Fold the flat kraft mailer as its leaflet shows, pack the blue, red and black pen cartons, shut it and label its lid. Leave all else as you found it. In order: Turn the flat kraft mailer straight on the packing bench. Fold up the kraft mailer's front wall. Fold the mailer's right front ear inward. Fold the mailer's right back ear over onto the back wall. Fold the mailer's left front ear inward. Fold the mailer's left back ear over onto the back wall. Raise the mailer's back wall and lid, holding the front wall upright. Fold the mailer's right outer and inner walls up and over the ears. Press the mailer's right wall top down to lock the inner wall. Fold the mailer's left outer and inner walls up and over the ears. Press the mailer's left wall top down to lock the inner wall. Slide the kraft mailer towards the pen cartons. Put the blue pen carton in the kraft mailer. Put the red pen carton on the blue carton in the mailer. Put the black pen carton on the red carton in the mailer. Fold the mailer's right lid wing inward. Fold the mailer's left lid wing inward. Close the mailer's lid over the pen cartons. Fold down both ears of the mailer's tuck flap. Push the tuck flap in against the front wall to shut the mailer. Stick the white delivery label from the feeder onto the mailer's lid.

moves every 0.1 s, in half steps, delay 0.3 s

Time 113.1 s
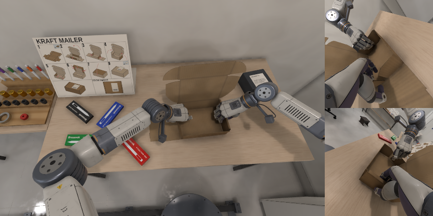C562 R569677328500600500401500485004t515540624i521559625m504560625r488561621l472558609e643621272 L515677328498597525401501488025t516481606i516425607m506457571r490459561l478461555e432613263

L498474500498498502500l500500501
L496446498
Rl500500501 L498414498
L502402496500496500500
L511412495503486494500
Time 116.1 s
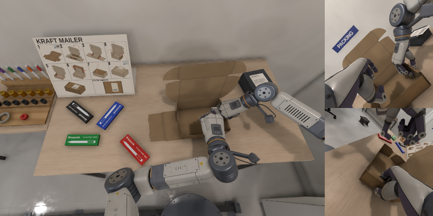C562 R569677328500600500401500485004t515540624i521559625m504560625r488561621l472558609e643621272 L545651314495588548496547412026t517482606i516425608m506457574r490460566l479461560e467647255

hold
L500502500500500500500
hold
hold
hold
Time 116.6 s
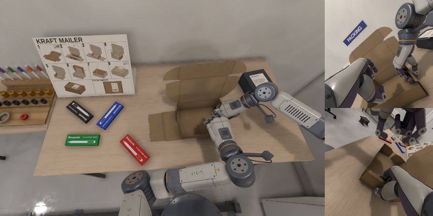C562 R569677328500600500401500485004t515540624i521559625m504560625r488561621l472558609e643621272 L548651312492586550513550414026t517482606i516425608m506457574r490460566l479461560e478650253

R502500498 L502498498
R502498498
hold
L500498500
hold
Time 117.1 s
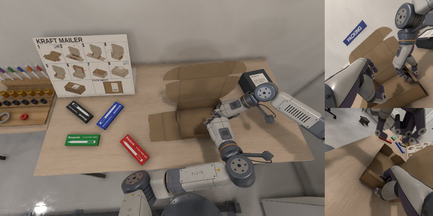C562 R570677327500600500401500485004t515540624i521559625m504560625r488561621l472558609e643621272 L549651312492587550513550414026t517482606i516425608m506457574r490460566l479461560e478650253

hold
Lt501499501i500499500
Lt518490504i499488505m499500510r500500502
Lt540471500i501465507m498483538r499498523l501502508
Lt549451488i504444496m497436550r495465552l495488534
Rt499511496 Lt534439473i510447485m499401525r492413541l485449543
Lt504440466m500407490r493402511l479423522
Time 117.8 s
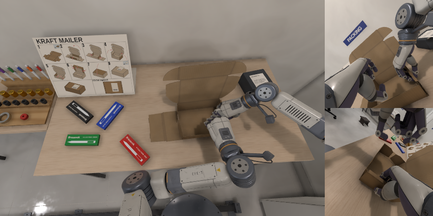C562 R570677327500600500401500485004t515540624i521559625m504560625r488561621l472558609e643621272 L549650312492586550513550415024t526477609i516418611m506457580r490460567l479461560e478650253

Lt489460475i507487489r497432485l482432496
Lt490482487i502499499m500489492l493471489
Lt494499501i496515514m500513510r500494495l500492494
Lt495516511i491546528m499558521r501528515l503510506
Lt486531514i491575526m501594493r505578508l510546509
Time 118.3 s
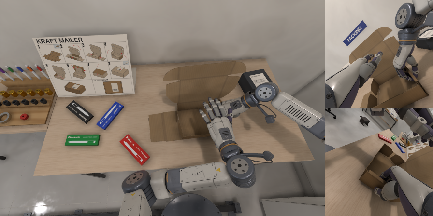C562 R570677327500600500401500485004t515540624i521559625m504560625r488561621l472558609e643621272 L549650312492586550513550415031t562400576i526358598m504350605r483363605l458387594e478650253

Lt474542507i497579511m502587459r507595471l517573485
Lt470541496i500551500m502549453r506568452l515562463
Lt477527494i500521497r503524456l512528460
Lt487516495i500503499m501503492l506504477
Lt494505498i500503499m500500495r500500493l501500492
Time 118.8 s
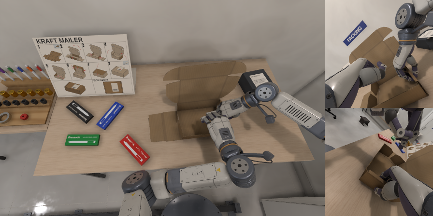C562 R570677327500600500401500485004t515540624i521559625m504560625r488561621l472558609e643621272 L549650312492586550513550415000t540433588i517439628m505452594r488451597l468449594e478650253

L510504501t498502499i501505499
L537516507500502500500t498502498i500503499m500499497
L569530512500504500500t499502499e553498508
L593540517500504500500t499501499e569494510
L590544519500504500500e566486520
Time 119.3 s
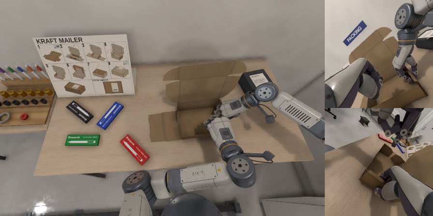C562 R570677327500600500401500485004t515540624i521559625m504560625r488561621l472558609e643621272 L550651312492586550513550415000t523455582i517451625m506457575r490460567l478461560e478650253

Ri499490496 L565550512e542482523
L534548506e513484522
L512532501e501490512
R498500500
L500502500
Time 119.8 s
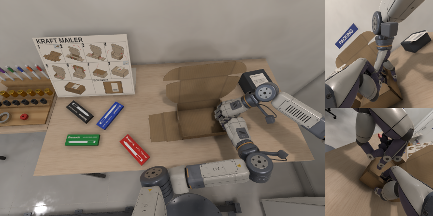C562 R570677327500600500401500485004t515540624i521559625m504560625r488561621l472558609e643621272 L568661315493586550511550414000t522456581i518454624m506456574r490460566l478461560e492648256

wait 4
L498500500
hold
hold
hold
L500508500500502500500
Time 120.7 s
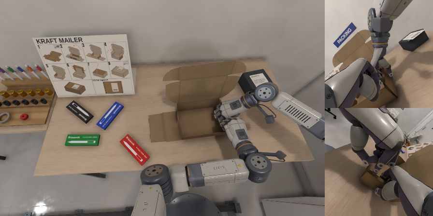C562 R570677327500600500401500485004t514540624i520559625m504560625r488561621l471558609e643621272 L569664315494587550511550414000t522456581i518454624m506456574r490460566l478461560e492647258

L500514500e493496507
L500516500e495494507
L500516502i500498501
L500516502
Li500497501
Li500498500
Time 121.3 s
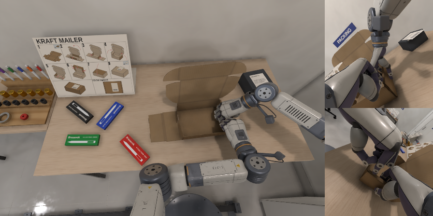C562 R570677327500600500401500485004t514540624i520559625m504560625r488561621l471558609e643621272 L569665315494586550510551414000t522456581i517453624m506456574r490460566l478461560e491646259

hold
Li500501500
Li499500500
L500518504
L500520504i500501500
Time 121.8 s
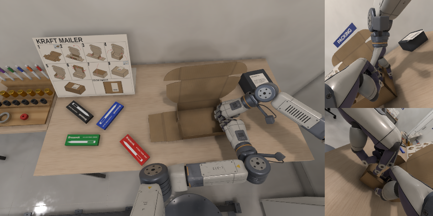C562 R570677327500600500401500485004t514540624i520559625m504560625r488561621l471558609e643621272 L569665315495586551510551415000t522456581i517451624m506456574r490460566l478461560e491646259

L500522504i500502500
L497526506
L497526506i500501500
hold
Rt502512496
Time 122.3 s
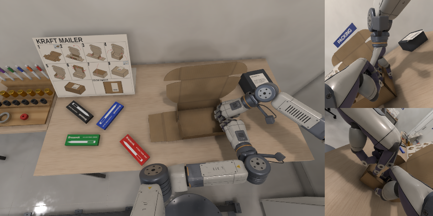C562 R570677327500600500401500485005t514539624i520558625m504560625r488561621l471558609e643621272 L569665315495586551510551415000t522456581i517451625m506456574r490460566l478461560e492646259

hold
Rl499500500
Li500502499
L497526508
Rt503512496i500491497l502499500 L497528508i500503499
L497532508
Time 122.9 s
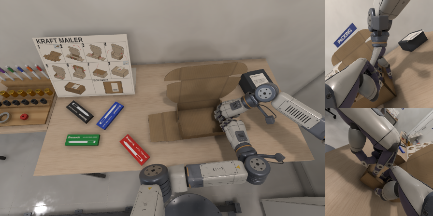C562 R570677327500600500401500485005t513539624i520558625m504559625r488561621l471558609e643621272 L569665315495586551510552415000t522456581i517451625m506456574r490460566l478461560e491646259

L497534508
L495534507i501504499
L495534507
hold
hold
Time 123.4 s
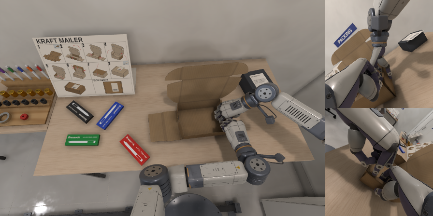C562 R570677327500600500401500485005t514539624i521558625m504559624r488561621l472557609e643621272 L569666315495585552510552415000t522456581i517450625m506456574r490460566l478461560e492646258

Li500504499
hold
hold
L495536507i501506498
L495538507
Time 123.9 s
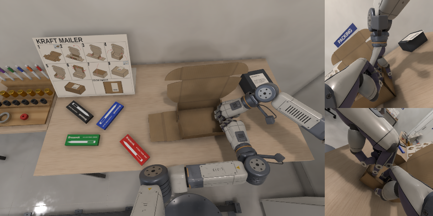C562 R570677327500600500401500485005t514539624i521558625m504559624r488561621l472557609e643621272 L569666315496585552510552415000t522456581i517450625m506456574r490460566l478461560e491646258

Rt504513496 L495540507
hold
L495540509i501507498
hold
hold
Li501508497
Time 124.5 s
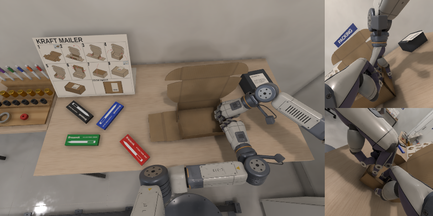C562 R570677327500600500401500485005t514539624i521558625m504559624r488561621l472557609e643621272 L569666315496585552510553416000t522456581i517450625m506456574r490460566l478461560e492647258

Li501509497
hold
L495542509i502510496
Rt505514495 L495546507
L495548507
Li502510496
hold
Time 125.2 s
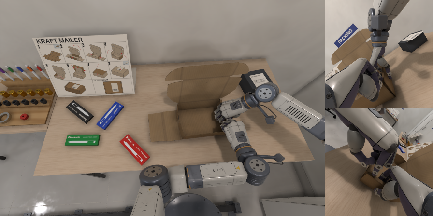C562 R570677327500600501401500485005t514538624i521558625m504559624r488561621l473557609e643621272 L570666315496585553510553416000t522456581i517450625m506456574r490460566l478461560e492647258

hold
L493524509
L493502509
L495478509e500488518
L498456504i502512495e498476530
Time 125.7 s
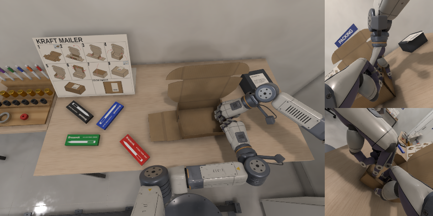C562 R570677327500600501401500485005t514538624i521558625m504559624r488561621l473557609e643621272 L570666315496585553510553416000t522456581i517449625m506456574r490460566l478461560e492647258

L488438499496508502500i500504499e480472534
L474440495492518503500i499497501e456474527
L454460495487528505500i499494502e425482517
L442478495485534504500i499496502e404482509
L436490492485538504500i499497502e391480503
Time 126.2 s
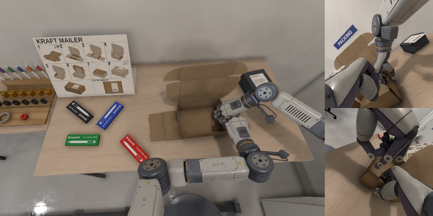C562 R570677327500600500401500485004t515539624i521558625m504559624r488561621l473557609e643621272 L567657315495587549507549413000t522456581i519460621m506456574r490460566l478461560e490643263

L436492492485538504500e389472499
L437494490483538504500i500498501e390466495
L438492493483538504500i500498501
L436494492483540504500
L436494492485540504500i500499500
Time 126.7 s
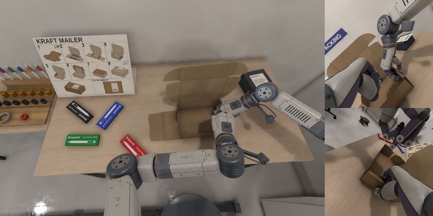C562 R570677327500600500401500485004t515539624i521558625m504559624r488561621l473557609e643621272 L554653313505592538479538410000t522456580i518455624m506456574r490460566l478461560e468638265

L436492492485538504500
L438492493483538506500
L438494493483538506500i499498501
L442494495485536504500i499498501
L462496497490524501500
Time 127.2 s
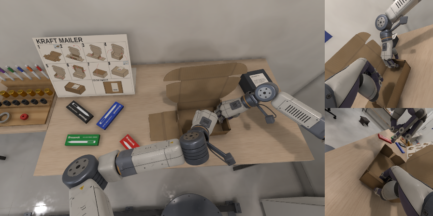C562 R570677327500600500401500485004t515539624i521558625m504559624r488561621l473557609e643621272 L539651311511597523449526418000t522457580i518455624m506456574r490460566l478461560e442627262

Li500499500
hold
Rt503513495m501500500
L500500500i500498501
Lt499499502i499495502
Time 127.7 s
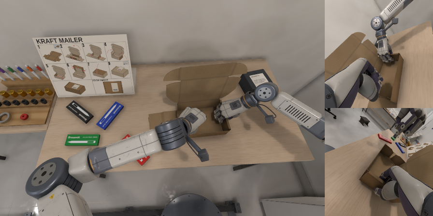C562 R570677327500600500401500485004t515539624i521558625m504559624r488561621l473557609e643621272 L529650309512598513432518428000t522456580i518454624m506456574r490460566l478461560e429615258

Lt499501517i498481505
Lt497518537i497461504
Lt495546541i498453501
Lt495551526i499458495l501500499
Lt497539507i500475495
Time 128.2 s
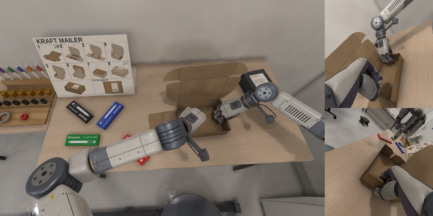C562 R570677327500600500401500485005t515540624i521559625m505560625r488561621l473557609e643621272 L529650309512598513433518428000t521456590i516444627m506456574r490460566l478461560e429615258

Lt499518498
Lt500508498
Lt500503499
L487504505500508502500t500486501i500512502
L465508510498522504500t500484500e469464488
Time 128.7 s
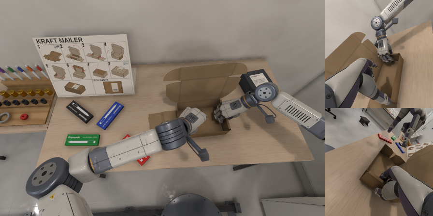C562 R570677327500600500401500485005t515540624i521559625m505560625r488561621l473557609e643621272 L529650309512598513433518428070t515510624i515394624m506456574r490460566l478461559e429615258

L442512515498532504500t499485497i500513501e456448481
L433512518498536504500t499490491i500511492e458448479
L431512518498538504500i500511488e466456480
L433510520498538504500t500498495i500505492e476468483
L435512520498538504500t500496492i500503492
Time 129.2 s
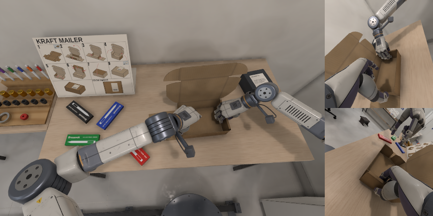C562 R570677327500600500401500485005t515540624i521559625m505560625r488561621l473557609e643621272 L522652311511599510422515439048t515495622i515408625m506456574r490460566l479461559e424610256

L433516520497538506500t500496497i500502500
L429524518497538506500t500489497i501509499m500500498r500500498l500499498
L425538519498536504500t500496499i500502500m500500499r500500499l501500500
L423556517498532502500t501493497i501507497m500500498r500500498l501500499
L428574515498524500500t501491497i501509496m500500497r500500497l501500497
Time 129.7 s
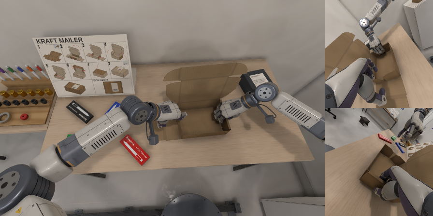C562 R570677327500600500401500485005t515540624i521559625m505560625r488561621l473557609e643621272 L505655316510599504406510466035t515487612i515419614m506456574r490460566l479461559e419603252

L436584510500516500500l501500497
L447588508500512500500t500505501i500495500m500500502r500500502l500500502
Rt503512496m499500501l500498499 L463580506500508500500t500511500i499489500r500500502l500500502
L483570504r500500502l500500502e515524506
L500554502r500500501l500500501
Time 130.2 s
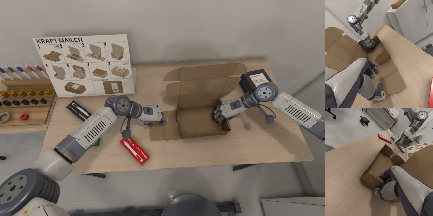C562 R570677327500600500401500485005t515540624i521559625m505560625r488561621l473557609e643621272 L488671319510600501401510487016t516475609i517431610m506456570r490460563l479461556e419608250

Rm500498499 L506538503502500500500
L508522501l500500501
hold
L502504498
hold
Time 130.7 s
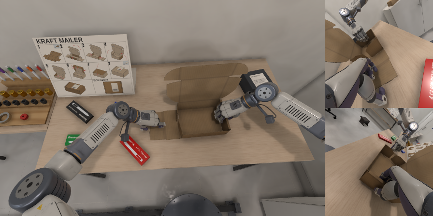C562 R570677327500600500401500485005t515539624i521559625m504559625r488561621l473556609e643621272 L486685320510599501401510489034t516487609i516420611m506456574r490460566l479461559e423614251

Lt500500501
L502504500
L507504505500502500500
L515504508498504500500
L521504509t499501501
L520504504
L512504501
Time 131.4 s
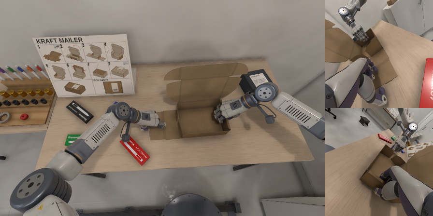C562 R570677327500600500401500485005t515539624i521559625m504559625r488561621l473556609e643621272 L486685320510600501401510489033t516486609i516420611m506456574r490460566l479461559e423615251

hold
L504500498t499499501
L504496500
L504490500t499498500
L504484500
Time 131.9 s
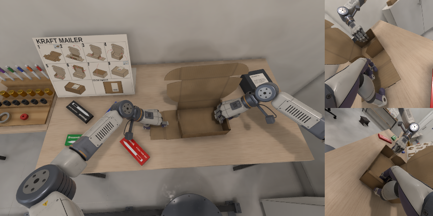C562 R570677327500600500401500485005t515539624i521558625m504559625r488561621l473556609e643621272 L489685321509600501401509491035t515488610i516420611m506456574r490460566l479461559e425615253

Rt502513496l500500501 L506480499
L510478501t500497499
L516478502
L520474502t501497498
Rt502514495m500499499l500501500 L526472501
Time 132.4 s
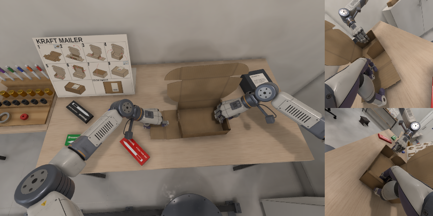C562 R570677327500600500401500485005t515539624i521558625m504559625r488561621l473556609e643621272 L489682321510600500401510491035t514488611i516420611m506456574r490460566l479461559e425614253

Ri500493497 L528468501t500496498
L532470502t500496498
Ri500494498 L536472502t500495498e505488513
Rl500499499 L538478503t500496498e508490515
L538484501e510494515
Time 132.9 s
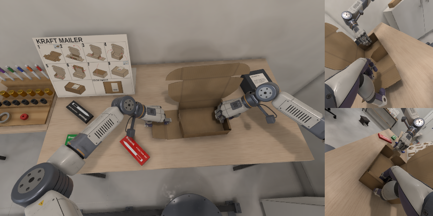C562 R570677327500600500401500485005t515537625i521556624m504558624r488561621l473557610e644621272 L492676322509600501401509490036t516489610i516420611m506456574r490460566l479461559e424612254

L536492500
L534496502500500498500
Rl500501500 L528500501
Rt501515494 L522504501t501501502
L512502499
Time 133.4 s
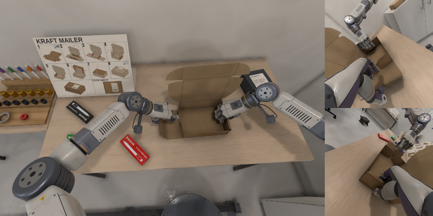C562 R570677327500600500401500485005t515537625i521557625m504558624r488561621l473556609e644620272 L500670322509600501401509491031t516484607i516420611m506456574r490460566l479461559e426610258

Rt501514495 L506500501t500501502
Rl499501500 Lt500501501
hold
hold
L498502500500500504500t499501501i501505497
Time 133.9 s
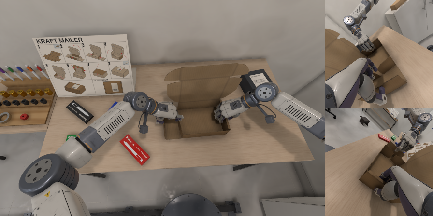C562 R570677327500600500401500485004t515539624i521558625m504558624r488561621l473557609e643621272 L505670323510599501401510491033t516486609i516420611m506456574r490460566l479461559e428611259

L496502500499500508500
L496502500499500510500t499500500
L494500501499500510500i500505499
L494500501499500510500i500505500
L494500501501500508500i501505500
L496502500501500510500i501505500
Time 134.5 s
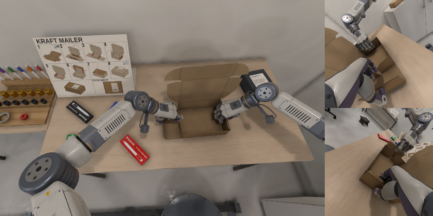C562 R570677327500600500401500485004t515539624i521558625m504558624r488561621l472558609e643621272 L504670323506600500401506491032t516487610i516424608m506456574r490460566l479461559e428610260

L496502500499500510500i501505500
L496502500499500510500i500505500
L496502502499500508500i500505500
L496502500499500510500i500505500
L496502500499500510500i501505500
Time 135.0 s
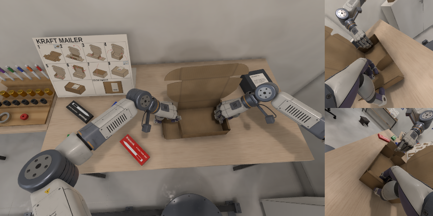C562 R570677327500600500401500485004t515539624i521558625m504558624r488561621l472558609e643621272 L502671323498600500400498491028t515487610i517432608m506456574r490460566l479461559e429608262

L496500500499502510500i501505500
L494500501499500510500i501505500
L494502501499500510500i500505500
L494502499499500508500i500505500
L496502500499500506500i500505500
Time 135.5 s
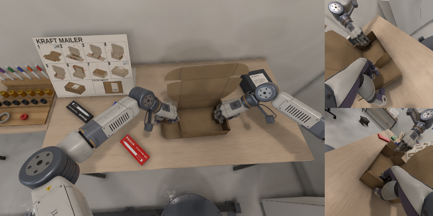C562 R570677327500600500401500485004t515539624i521558625m504558624r488561621l472558609e643621272 L501671323490599499401490491024t515487610i518439608m506456574r490460566l479461559e430607263

Rt500513495m500498499 L500498500i501505500
L512492501499500506500t500497500i500502499
L522482503501500512500t500489498i501506495m500500498r500499498l500500498
L528470503500500514500t501481496i502511491m500500497r500500497l501500497e519472528
L526464503498500514500t502478494i503514489m500500497r500500497e521472529
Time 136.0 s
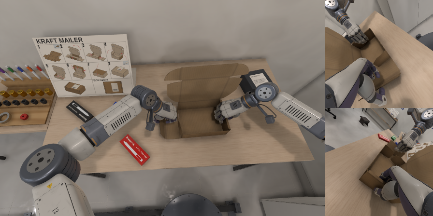C562 R570677327500600500401500485004t515539624i521558625m504558624r488561621l472558609e643621272 L500671323484599498402484491021t515487610i519446608m506456574r490460566l479461559e430606264

L530458504499500512500i502510493m500500497r500500497l501499497e523472529
L538460503499500512500t503482490i502512495m500500497r500500497
L546464504499500512500t503482489m500500497r500500497l500500498
L552470504498500514500t503481488i503513492m500500497r500500497l500500498
L554478504498500514500t503482486i504514488m500500497l500500498
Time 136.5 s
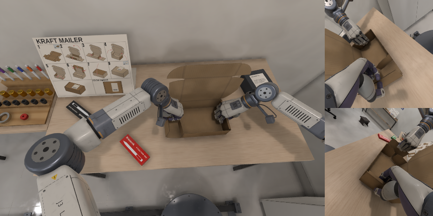C562 R570677327500600500401500485004t515539624i521558625m504558624r488561621l472558609e643621272 L505664323474597498404474491000t516471607i521456601m507456570r490460563l479461556e435601270

L552486506499500512500m500500497r500499497l500499498
L544494505499500510500i504515487m500500497l500499498
L538498505499502508500
L522502503m500499498r499499499l500499499
L510502501
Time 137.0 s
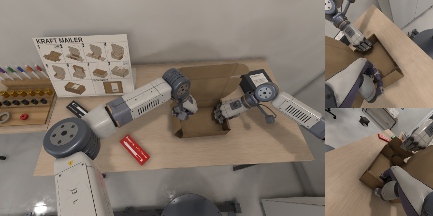C562 R570677327500600500401500485004t515539624i521558625m504558624r488561621l472558609e643621272 L517657324464593497407464491000t517468609i520455605m507456566r490460558l479460553e446597279

hold
Lt502483486i504515486r500499499
hold
hold
Lt502484488i502510492r500499499
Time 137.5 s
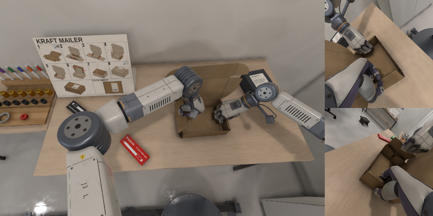C562 R570677327500600500401500485004t515539624i521558625m504558624r488561621l472558609e643621272 L522657325460592497409460492000t517468610i520455605m507455563r490459557l478459551e451596282

Lt502491499i499501507m499503511r500502503
Lt499513513i496475521m498496536r500505525l503507510
Lt498533516i498449521m497463558r497483557l503502538
Lt496542511i502446510m499438550r495446562l498472555
Lt499532502i501469500m500443527r497437541l488436542
Lt500515498i502487497m499474505r500454511l491436515
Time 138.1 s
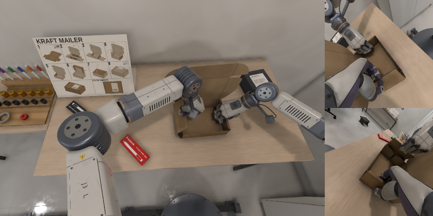C562 R570677327500600500401500485004t515539624i521558625m504558624r488561621l472558609e643621272 L522657325460592497409460492006t517472617i518442621m503458586r490464570l480463557e451596282

Lt501506498i502494498m500488499r502482499
Lt500502499r501489498l501489495
Li501497499l500495497
Lt500501500
L494494499500500496500t500487501i500510501m499508500r500507500l500507503
